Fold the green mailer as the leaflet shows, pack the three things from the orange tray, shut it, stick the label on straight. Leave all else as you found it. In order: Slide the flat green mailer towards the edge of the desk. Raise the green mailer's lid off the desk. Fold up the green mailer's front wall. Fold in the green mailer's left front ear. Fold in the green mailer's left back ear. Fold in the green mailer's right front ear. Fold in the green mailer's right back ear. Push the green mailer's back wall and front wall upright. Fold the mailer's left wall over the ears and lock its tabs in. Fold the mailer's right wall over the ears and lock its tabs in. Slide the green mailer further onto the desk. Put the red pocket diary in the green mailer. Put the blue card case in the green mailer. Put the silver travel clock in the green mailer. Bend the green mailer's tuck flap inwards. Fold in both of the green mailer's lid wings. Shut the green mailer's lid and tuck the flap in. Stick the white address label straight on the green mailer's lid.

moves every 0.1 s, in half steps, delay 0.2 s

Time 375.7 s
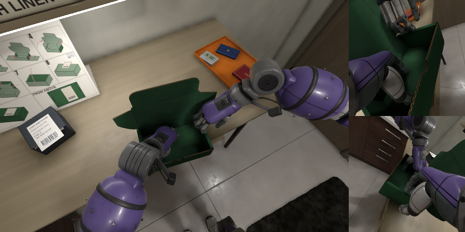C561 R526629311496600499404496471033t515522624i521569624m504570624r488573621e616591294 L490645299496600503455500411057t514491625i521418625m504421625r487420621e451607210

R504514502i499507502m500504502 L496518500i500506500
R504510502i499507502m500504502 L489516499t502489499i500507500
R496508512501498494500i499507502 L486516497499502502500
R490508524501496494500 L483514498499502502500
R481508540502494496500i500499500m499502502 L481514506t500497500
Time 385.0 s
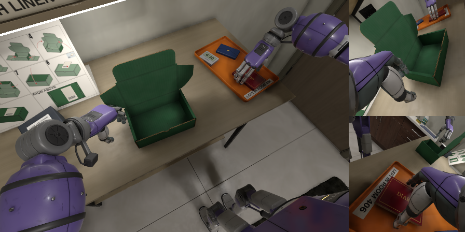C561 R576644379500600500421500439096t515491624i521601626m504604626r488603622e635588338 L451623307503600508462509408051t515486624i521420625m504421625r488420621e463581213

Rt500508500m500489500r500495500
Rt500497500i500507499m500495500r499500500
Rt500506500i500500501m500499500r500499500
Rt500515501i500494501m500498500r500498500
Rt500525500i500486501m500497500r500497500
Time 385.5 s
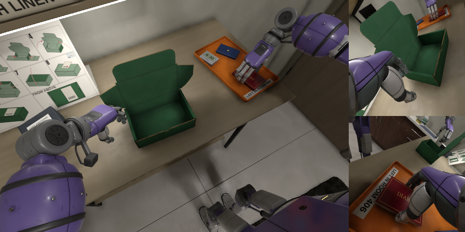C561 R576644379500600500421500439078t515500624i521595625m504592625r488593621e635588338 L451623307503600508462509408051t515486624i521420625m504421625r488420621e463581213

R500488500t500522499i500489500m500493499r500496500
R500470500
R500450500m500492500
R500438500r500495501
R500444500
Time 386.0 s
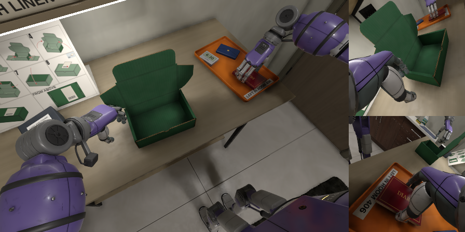C561 R576641379500600500421500439075t516503625i521593626m504594625r487593621e636588338 L451623307503600508462509408051t515486624i521420625m504421625r488420621e463581213

R500470500
Rt499521499r501497500
hold
hold
R482494482500516500500
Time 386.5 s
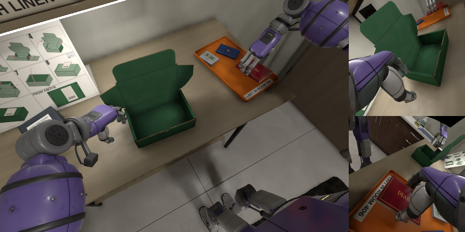C561 R576631379500600500421500439075t516503625i521593626m504593626r487592622e637585340 L451623307503600508462509408051t515486624i521420625m504421625r488420621e463581213

R468488463500532500500
R462486453500540500500e542510481
R461486455500540500500
R460488456499538502500
R460486456499538502500
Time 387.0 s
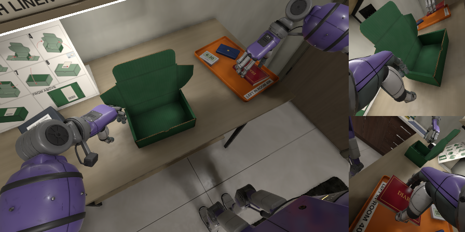C561 R571629373500600500411500455075t516503625i521593626m504593626r488592622e643586337 L451623307503600508462509408051t515486624i521420625m504421625r488420621e462581213

R461486455499538502500
R459486454500538500500
R460486456500538500500
R458486455499538502500t498521499m501493499r500497500
R458486455499538502500
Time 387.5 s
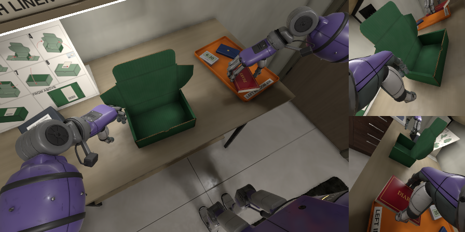C561 R560626361500600500401500488075t516503625i521593626m504593626r488592622e648589333 L451623307503600508462509408051t515486624i521420625m504421625r488420621e462581213

R457486457499540502500
R457490462498540499500
R454492462498538499500
R450494467500538500500
R448494470500538500500
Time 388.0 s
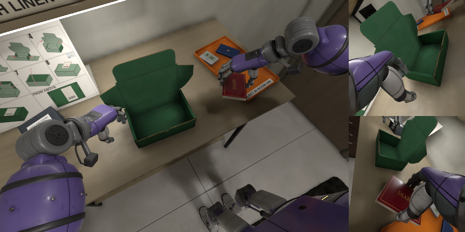C561 R549623350500600500403500522075t514504624i521593626m504594625r488592621e643593332 L451623307503600508462509408051t515486624i521420625m504421625r488420621e462581213

R448496470500538500500t501520500
R447496472500538500500
R449496473500538500500
R447496472500538500500
R447496472500538500500
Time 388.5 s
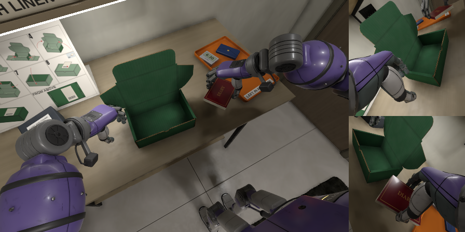C561 R536622342500600500416500554075t515503625i521593626m504594625r488592621e626601331 L451623307503600508462509408051t515486624i521420625m504421625r488420621e462581213

R447496472500538500500
R444496473500538500500e414500482
R440496473502536501500e414482491
R427494475502534501500e405476488
R414492475500534500500e393474476
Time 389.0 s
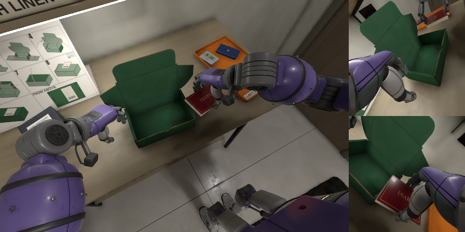C561 R522621335500600499440501580075t515503625i521593626m504594625r488592621e604604326 L451623307503600508462509408051t515486624i521420625m504421625r488420621e462581213

R404492477500532500500e389456478
R397492477500530500500e389434483
R404502481500526500500e404432481
R412512483499522502500e416436474
R434532488501514503500e442454477
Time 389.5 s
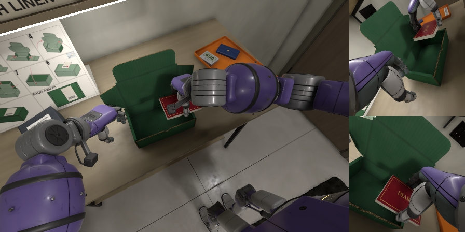C561 R499619329501600500467500594075t515503625i521593626m504594625r488592621e577594322 L451623307503600508462509408051t515486624i521420625m504421625r488420621e462581213

R453550491e462470482
R473566495500502500500t501521499i500489501r499497500e479482489
R487568500e489490494
R496564500e496498495
R500560500e499510493
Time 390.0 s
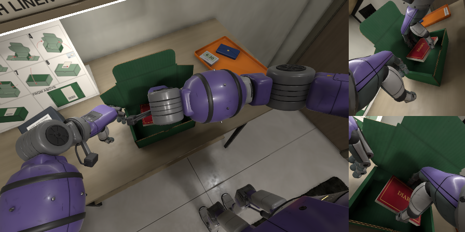C561 R483629326501600500478500598075t515503625i521593626m504594625r488591621e562583316 L451623307503600508462508408051t515486624i521420625m504421625r488420621e463581213

R500548500e500514491
R500538500
R500520500
hold
Rm500492500r501496501
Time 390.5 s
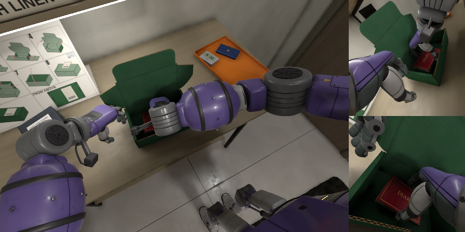C561 R482643326500600500478500598075t516504625i521593626m504594625r487591621e562584314 L451623307503600508462509408051t515486624i521420625m504421625r488420621e462581213

hold
Rt500515500i499491501m500494500r500497500
Rt500505500i500497500m500498500r500499500
Rt500499500i500501500m500501500r500501500
Rt500499500i500502500m500502500r500502500
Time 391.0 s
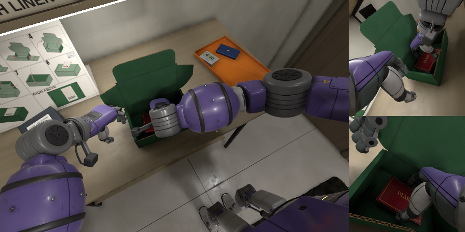C561 R482644326501600501478500598075t515503625i521593626m504594625r487591621e562585314 L451623307503600508462509408051t515486624i521420625m504421625r488420621e463581213

Rt500499500i500502500m500502500r500503500
Rt500498500i500502500m500503500r500503500
Rt500494500i500504500m500504500r500506500
Ri500503500r500506500
Rm500503500
hold
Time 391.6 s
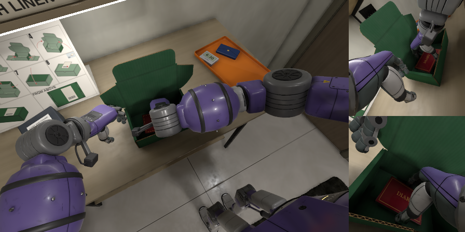C561 R482644326500600500478500598083t515499625i521597626m504597625r487595621e562585314 L451623307503600508462509408051t515486624i521420625m504421625r488420621e462581213

R500496500m499502500
R500474500r500500501
R500446500
R504426500m500500499e503466529
R514418503m500498500e507452542
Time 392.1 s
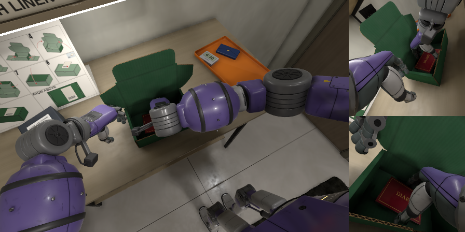C561 R482642326500600500478500598090t515495624i521599626m504600626r487600621e562584315 L451623307503600508462509408051t515486624i521420625m504421625r488420621e462581213

R534422509500498500500e522446557
R556436514501496498500e541454564
R581458518499492497500e565474570
R597482517499490497500e582494568
R609496521500486496500e595504564
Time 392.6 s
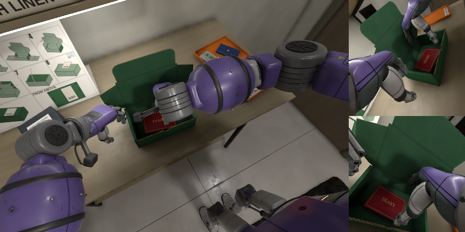C561 R489623327500600501477499597089t515495624i521599626m504599625r487600622e567573326 L451623307503600508462509408051t515486624i521420625m504421625r488420621e463581213

R610502526502484496500e603502558
R609506533503480495500e611498551
R607506538503478495500e616492545
R603506545501474494500e623484537
R601510548502472492500e629492525
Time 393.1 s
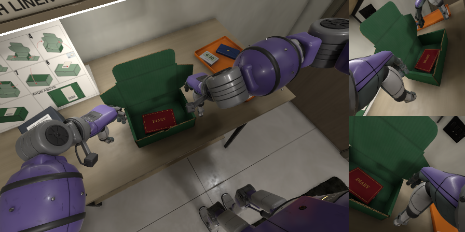C561 R516621333502600503464498593089t515495624i521599626m504599626r487600622e592573342 L451623307503600508462509408051t515486624i521420625m504421625r488420621e463581213

R596508555504470493500
R588510560503472495500
R569508575503476495500
R551510588503478495500
R532510598502480496500
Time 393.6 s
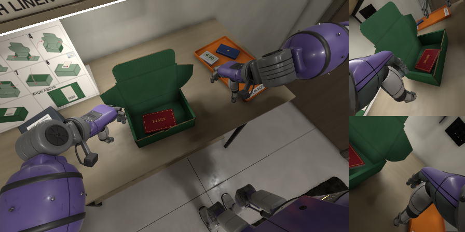C561 R541623347506600506442498581089t515495624i521599626m504599626r487600622e625570348 L451623307503600508462509408051t515486624i521420625m504421625r488420621e463581213

R523510607502482496500e538476497
R518510611504484497500e521478500
R517510610504484497500e509484500
R518510613504484497500e499488502
R518510613503482499500
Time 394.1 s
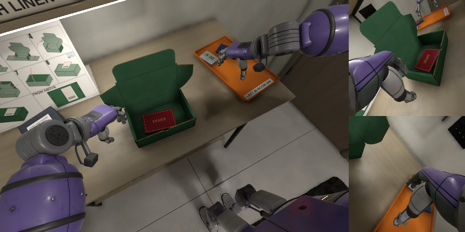C561 R550625372508599510428499570089t515495624i521599626m504599626r487600622e639564347 L451623307503600508462509408051t515486624i521420625m504421625r488420621e462581213

R517512610504482497500
R518510609504484497500
R518510611504484497500
R517510601504484497500
R511506565
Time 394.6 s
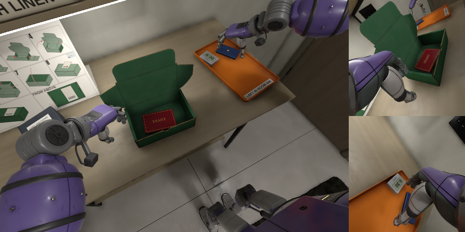C561 R555628402509599513419500558089t515495624i521599626m504599626r487600622e635562348 L451623307503600508462509408051t515486624i521420625m504421625r488420621e463581213

R505502525503496499500
hold
hold
hold
hold
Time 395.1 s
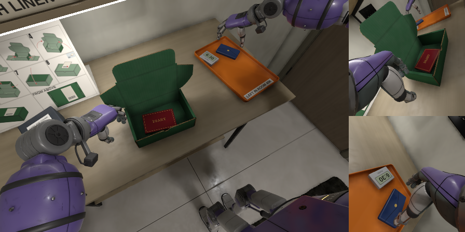C561 R557629416509598515414500552089t515495624i521599626m504599626r487600622e627564349 L451623307503600508462509408051t515486624i521420625m504421625r488420621e463581213

R500502500
R500502500
hold
hold
R501510503t500497500i500503500m500503500r500503500
R503520504t500492498i500508498m500509499r500508499
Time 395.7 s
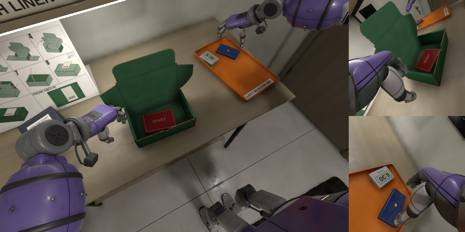C561 R557629416509598515414500552089t515495624i521599626m504599626r487600622e627564349 L451623307503600508462509408051t515486624i521420625m504421625r488420621e463581213

R503528504t500487495i500513495m500514496r500513496
R501526503t500488495i500510495r500511496
R501524503t500493496i500508496
R501526503i500505497
R503528504i500504497
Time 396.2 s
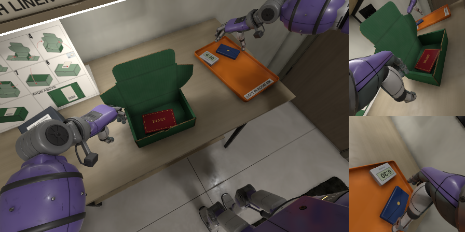C561 R558635417509598515414500552096t515482620i521608623m503612622r487613618e626566349 L451623307503600508462509408051t515486624i521420625m504421625r488420621e463581213

R501528503i500504497
R502532501i500504497
R500532500i500504497
R500520500i500504497
Ri500504497
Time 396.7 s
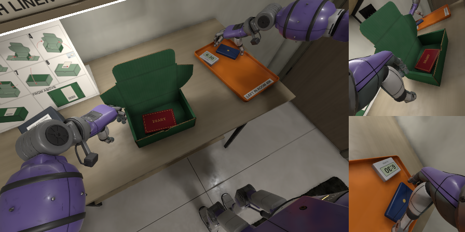C561 R558642417509598515414500552096t515481619i521609623m503613622r487614618e623571348 L451623307503600508462509408051t515486624i521420625m504421625r488420621e463581213

Ri500504497
R500500500
Rt500501501i500497501m501497501r500497502
Rt500507504i500493502m501491503r500491504
Rt500511505m500488503r500487503
Rt500511504i501497500m500489502r500488502
Rt500499499i501503499m500502500r500496500
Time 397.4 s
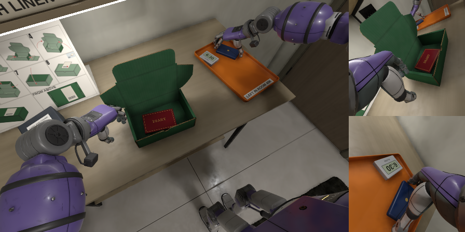C561 R558644417509598515414500552096t515482620i520603625m504610623r487611620e622572347 L451623307503600508462509408051t515486624i521420625m504421625r488420621e463581213

Rt500505501i500499501
Rt500513503i500494502m500503500
Rt500520504i499491502m500497500
R500496500t501517503i499490502
R500482500t501517504i499485503m500495502r500497500e504482505
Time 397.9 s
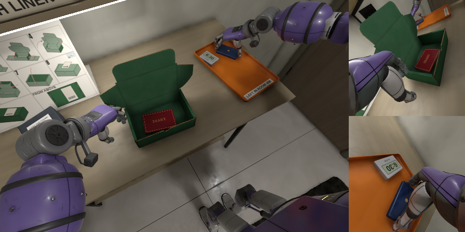C561 R558644417509598515414500552096t515488622i521601626m504606624r487601621e622572347 L451623307503600508462509408051t515486624i521420625m504421625r488420621e463581213

R500462500t501521504i500477501m500490501r500492500e511472508
R500442500r500492500e519466508
R501440498498500499500t501523504i500480501m500494500e519468508
R500456500t502526504i499484501m500497500
R502482501t502524504i499486501
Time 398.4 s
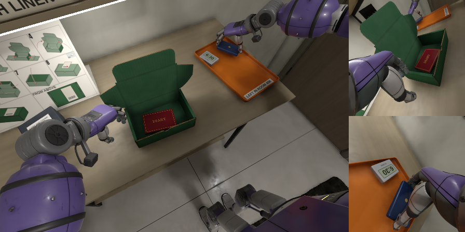C561 R558637417509598515414500552095t515488623i521597626m504599625r487595621e625567348 L451623307503600508462509408051t515486624i521420625m504421625r488420621e463581213

R500498500t501523504i499486501
Rt501521504
Rt500520504i499486502
Rt500519504m500497501
R497498476500496500500i499485502
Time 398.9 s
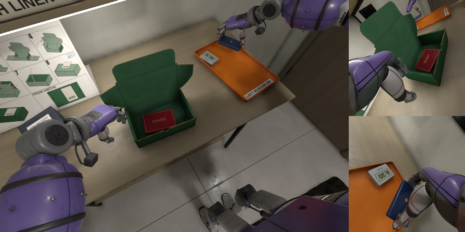C561 R558632417509598515414500552095t516489623i521599625m504600625r487593621e626564349 L451623307503600508462509408051t515486624i521420625m504421625r488420621e462581213

R490492434500490500500t500521504i500483502m500496501
R487486400500486500500t500523504i500482502m500495500
R484484388500486500500
R485484386500486500500
R483486385498486499500i499482502
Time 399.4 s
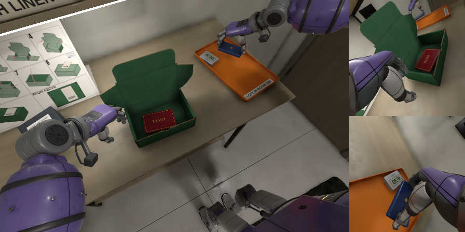C561 R556630403508598516411500545095t515489624i521599625m504600625r487593621e634563348 L451623307503600508462509408051t515486624i521420625m504421625r488420621e462581213

R484486388498486499500e529492493
R484486388497484501500e522492493
R484484388499484502500e516496495
R483488390498486499500
R479490394498486499500
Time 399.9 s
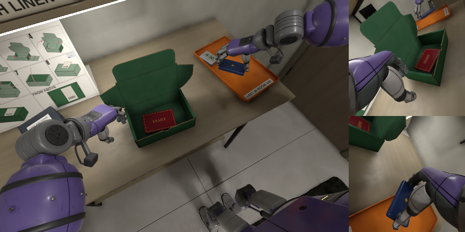C561 R552626373505598517406500533095t515489624i521599625m504600625r487593621e643561346 L451623307503600508462509408051t515486624i521420625m504421625r488420621e463581213

R468486402500482500500
R452488411500480500500
R431490425498478499500
R415492438498476499500e414502518
R404494443498474499500t500522504i499481502e401498516
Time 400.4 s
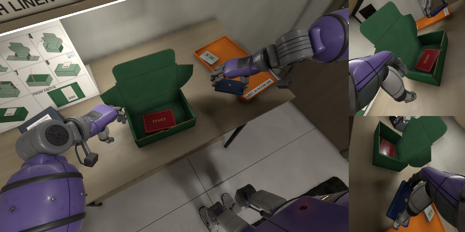C561 R543623348503598518402500518095t515489624i521599625m504600625r487593621e640563347 L451623307503600508462509408051t515486624i521420625m504421625r488420621e462581213

R400492445499476502500e398498510
R400494450499478502500
R398492458500482500500
R396490466500484500500
R395490472500488500500
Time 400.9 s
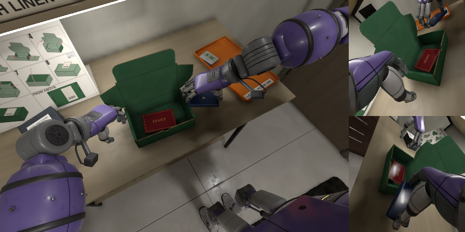C561 R517621333500599517400500497095t515489624i520598625m504600625r487593621e615563350 L451623307503600508462508408051t515486624i521420625m504421625r488420621e462581213

R393492476501488503500e399494472
R405504479501490503500e412500470
R419522482e426512468
R441544487500496500500t500521504e446526469
R458558494e461532471
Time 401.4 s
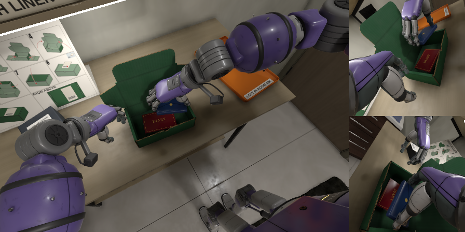C561 R491620326498599517401501487095t515489623i520598625m504600625r487593621e589562344 L451623307503600508462508408051t515486624i521420625m504421625r488420621e463581213

R479564498
R492568498
R497558501
R499548502
R502532501
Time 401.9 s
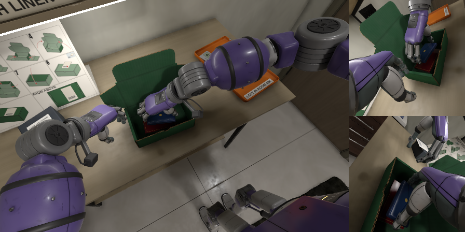C561 R483635325498599517401501485095t515489623i520598625m504600625r487593621e579570337 L451623307503600508462509408051t515486624i521420625m504421625r488420621e463581213

hold
R502504501
Rt501521504i499481501r501498501
hold
Rt501510503i500491501m500498500r500499500
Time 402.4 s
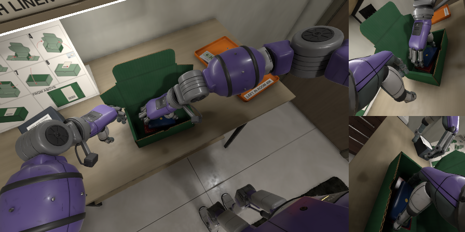C561 R483641325498598517401501485095t514489623i521598625m504600625r487593621e578574335 L451623307503600508462509408051t515486624i521420625m504421625r488420621e463581213

Rt500501500i500501500m500501500r500501500
Rt501500500i500502500m500502500r500502500
Ri500503500m500503500r500503500
Rt500499500i500502500m500503500r500504500
Rt500498499i500502500m500503500r500504500
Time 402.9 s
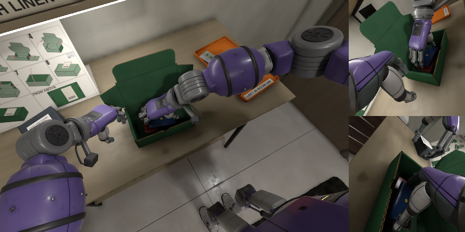C561 R483641325498598517401501485096t514486622i521600625m504601625r487593621e578574335 L451623307503600508462509408051t515486624i521420625m504421625r488420621e463581213

Rt500494497i500508498m500507499r500508500
Rt500497498i500507498r500514499
Rt500500499r500511499
Rt502502501r500507499
R500486500
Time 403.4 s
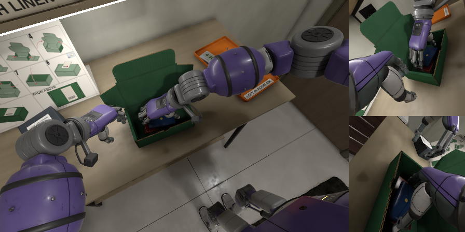C561 R483641325498599517401500485096t515482620i521608623m504608624r487606621e579575335 L451623307503600508462509408051t515486624i521420625m504421625r488420621e463581213

R500460500t502501501
R505436503e509462521
R516424504t499501500e518454525
R537426508500504500500e535456532
R559438513500506500500e556464536
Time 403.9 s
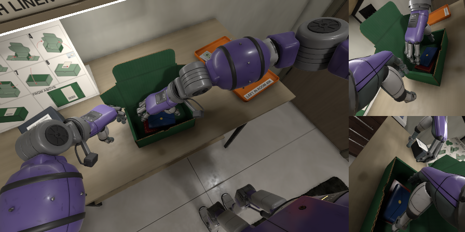C561 R484632325498598517401500486096t517485622i521608623m504609624r487610620e580571337 L451623307503600508462509408051t515486624i521420625m504421625r488420621e462581213

R581464518501508498500e574478536
R595482521503512499500e586488534
R603496523503514499500e594496527
R609504525501518498500e599500522
R605506532501520498500
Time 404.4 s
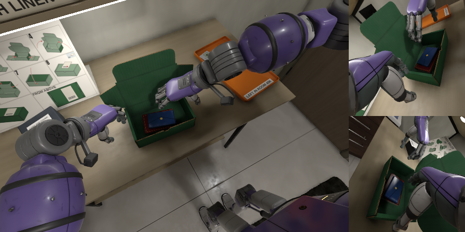C561 R503620329499598519400500493096t516486622i521608623m504609624r487610620e595563346 L451623307503600508462509408051t515486624i521420625m504421625r488420621e463581213

R603508540502526496500
R599506548505530496500
R596506550505532496500
R590508556504532497500e581496493
R582508563505534498500e571494490
